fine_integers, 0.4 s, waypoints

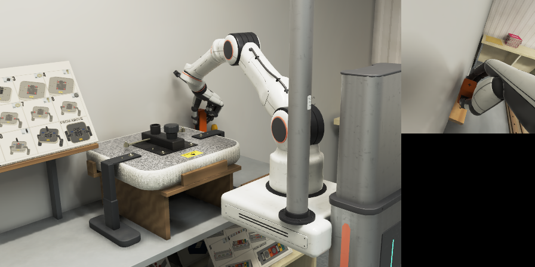R 837 -338 237, 37 -1 -93, -2 -100 1, 35, tips 21 37 176, 33 94 178, 9 94 177, -14 61 79, -31 59 72. Base. Camera -692 1026 748, 72 -64 -27, -67 -74 -3
83670,-33751,23655,30751,-264,5938,3537,2106,3722,17644,3339,9363,17766,914,9416,17749,-1414,6059,7913,-3111,5929,7220,0,0,0

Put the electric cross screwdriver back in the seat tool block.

83595,-33702,20222,30756,-268,5931,2047,2416,7705,16253,3110,7257,17094,782,7652,17082,-1468,6040,7921,-3054,5923,7230,12,-8,-4
